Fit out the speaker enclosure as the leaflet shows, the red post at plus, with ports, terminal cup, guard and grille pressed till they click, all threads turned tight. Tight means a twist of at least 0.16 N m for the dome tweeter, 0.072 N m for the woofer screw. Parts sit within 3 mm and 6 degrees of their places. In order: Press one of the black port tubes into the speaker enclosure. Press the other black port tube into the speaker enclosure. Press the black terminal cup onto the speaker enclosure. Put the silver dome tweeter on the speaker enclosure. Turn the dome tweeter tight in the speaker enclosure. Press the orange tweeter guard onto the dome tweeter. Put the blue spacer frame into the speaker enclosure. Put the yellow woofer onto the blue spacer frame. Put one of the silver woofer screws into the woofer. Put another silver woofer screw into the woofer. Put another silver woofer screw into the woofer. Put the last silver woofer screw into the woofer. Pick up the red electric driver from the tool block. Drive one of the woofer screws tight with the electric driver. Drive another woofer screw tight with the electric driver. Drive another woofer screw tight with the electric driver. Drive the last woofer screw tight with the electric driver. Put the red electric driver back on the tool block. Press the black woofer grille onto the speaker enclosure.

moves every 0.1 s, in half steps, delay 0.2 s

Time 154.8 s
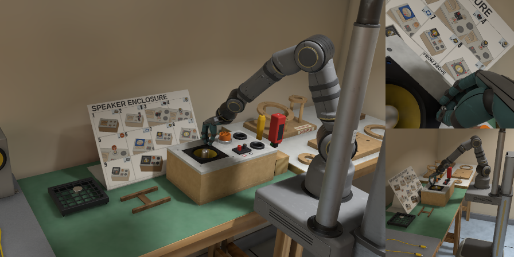C522 R521647578495600498443499582012t513527604i520553605m505551605e585551519

hold
Rm500503501
R499486507500502497500
R498458517501502496500
R496442547502506494500m501500500
R497448585504510493500m500498500
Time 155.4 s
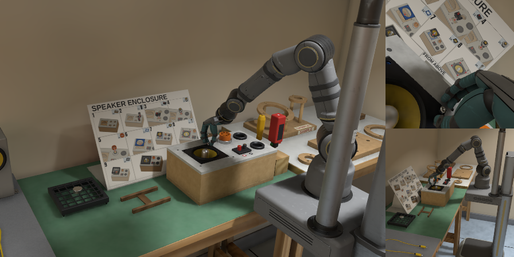C522 R521647579496600498443499582021t513523604i520556605m505558606e586551519

R499468619502512494500
R503488639501514496500
R508502645501514498500
R514516645500516500500
R519532642500514500500
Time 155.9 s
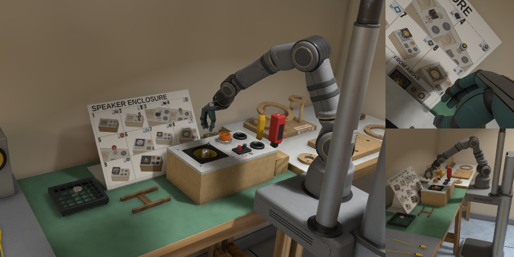C522 R521639598500600500449500586020t513523604i520556605m505556606e582555528

R526550634502514501500
R531564628502512501500
R538572624502512501500
R542578619502512501500
R546580617502512501500
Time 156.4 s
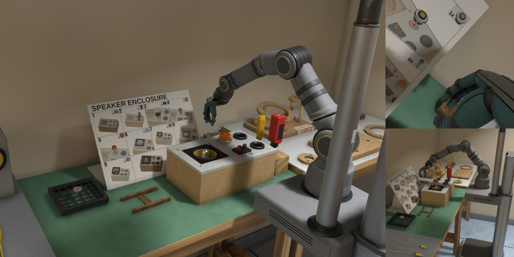C522 R525647626500600499458501591020t513523604i520556605m505556606e577568546

R545574606502512501500
R540564591502510501500
R530546563
R517526536
hold
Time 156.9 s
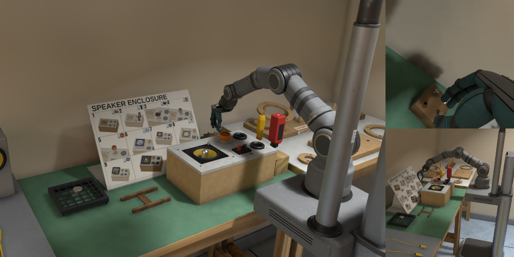C522 R534662648500600499466501594020t513523604i520556605m505556606e578585561

hold
hold
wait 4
R501498498
hold
hold
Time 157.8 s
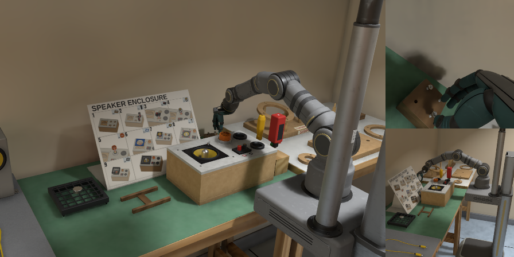C522 R535664651500600500466500594020t513523604i520556605m505556606e578587562

hold
R501512498
R500526497
R501534496500500497500
R501532498
R501522498
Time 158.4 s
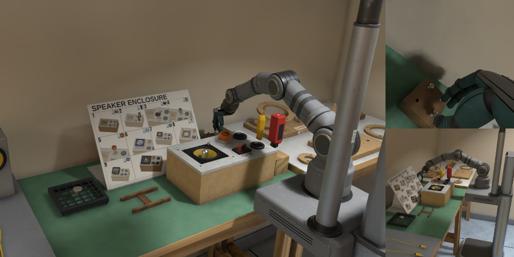C522 R535666650500600500466500594020t513523604i520556605m505556606e577588562

hold
hold
Rt500502501i500497500m500496500
Rt500504501i500495500m500494500
Rt500504500i500495500m500494499
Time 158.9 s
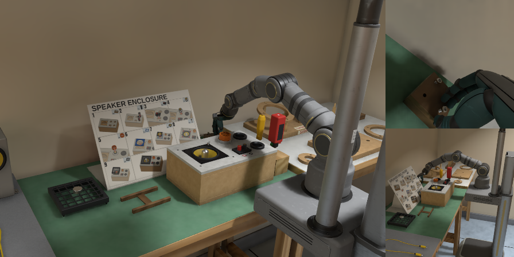C522 R535670650501600500466500594020t513523604i520556605m505556606e577589562

Rt500506500i500495500m500494500
Rt500506500i500495500m500494500
Rt500505500i500495500m500495500
Rt500506500i500494500m500494500
Rt500501500
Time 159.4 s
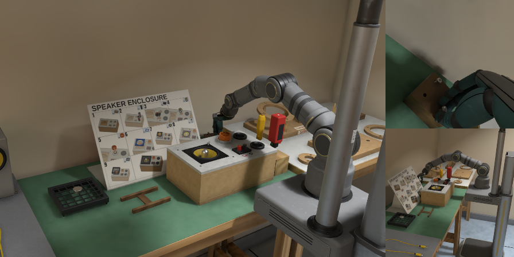C522 R535670650501600500466500594005t513530605i520548606m505546606e577589562

Rt500504499i500498499m500499499
hold
hold
Ri499499499
hold
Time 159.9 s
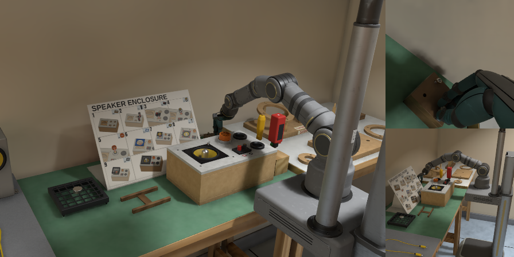C522 R535670650501600500466500594002t513531605i521546606m505545606e577589562

hold
R500468500
R498438493500498500500
R488412471500490503500
R478406441500480503500
